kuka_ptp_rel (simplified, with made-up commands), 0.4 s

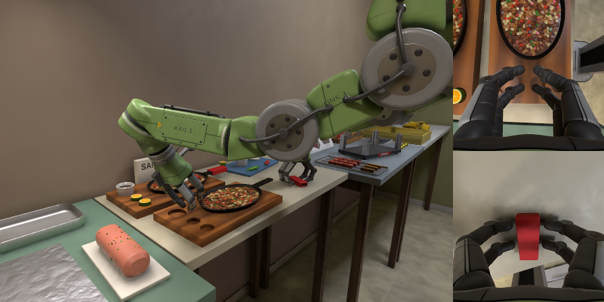R joints 11 -24 70 40 147 104 -109, 455 -272 -1, 0 0 -100, -41 -91 0, 44, tips 19 -30 131, 18 30 131, -18 30 130, -18 -30 131. L joints 20 -9 56 50 77 -131 34, 485 220 71, 1 -50 -87, -100 -3 0, 13, tips 18 15 147, 18 -14 147, -18 -14 146, -18 14 146. Torso joints 825. Base. Camera -49 647 365, 67 -70 -23, -72 -69 1

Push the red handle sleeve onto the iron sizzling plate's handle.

R: PTP_REL {A1 0.13, A2 0.14, A3 -0.42, A4 -0.07, A5 0.21, A6 -0.45, A7 0.08}
R: GRIP(36.6)
R: SET_thumb({thumb_x 0.0, thumb_y 6.7, thumb_z 0.1})
R: SET_index({index_x 0.0, index_y -5.0, index_z -0.2})
R: SET_middle({middle_x 0.0, middle_y -4.9, middle_z 0.0})
R: SET_ring({ring_x 0.0, ring_y 5.5, ring_z -0.2})
L: PTP_REL {A1 -0.04, A2 0.08, A3 -0.05, A4 -0.05, A5 -0.03, A6 0.03, A7 0.01}
